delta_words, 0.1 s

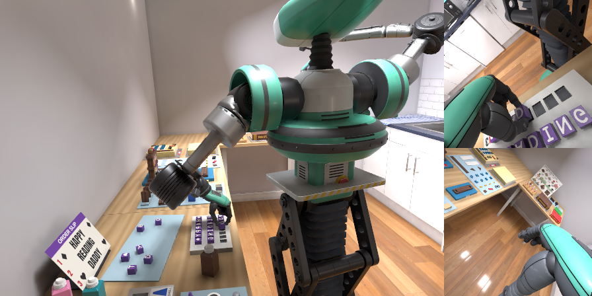R 381 80 1284, 0 100 0, -30 0 95, 96, tips 15 -12 123, 21 106 124, 4 106 125, -13 107 122, -28 104 102. L -30 558 989, 0 100 0, -100 0 -5, 9, tips 15 -31 124, 15 -65 125, 7 -44 63, -10 -42 56, -22 -42 51. Base. Camera 606, -1 25 97, 100 5 0

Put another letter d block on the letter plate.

R right 0 L left 1 down 7 near 1 tipaway 0 close 9t501489497i501510497m500500500r500500500l500500500 B500500500
